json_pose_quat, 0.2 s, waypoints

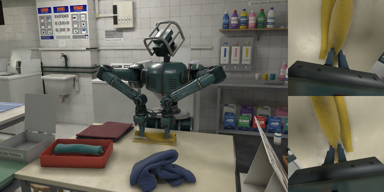R 396 -62 858, -9 0 -100, 100 -1 -9, 12. L 388 88 857, -6 0 -100, -100 0 6, 14. Base. Camera 1731 385 1397, -93 -30 -22, -30 95 -2
{"right": {"position": [0.396, -0.062, 0.858], "rotation": [0.032, -0.711, -0.702, 0.032], "gripper": 0.012}, "left": {"position": [0.388, 0.088, 0.857], "rotation": [0.021, 0.708, -0.706, -0.021], "gripper": 0.014}, "base": [0.000, 0.000, 0.000]}

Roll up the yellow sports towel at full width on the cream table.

{"right": {"position": [0.400, -0.063, 0.860], "rotation": [0.078, -0.708, -0.698, 0.076], "gripper": 0.007}, "left": {"position": [0.394, 0.087, 0.859], "rotation": [0.069, 0.705, -0.702, -0.073], "gripper": 0.008}, "base": [0.000, 0.001, 0.001]}
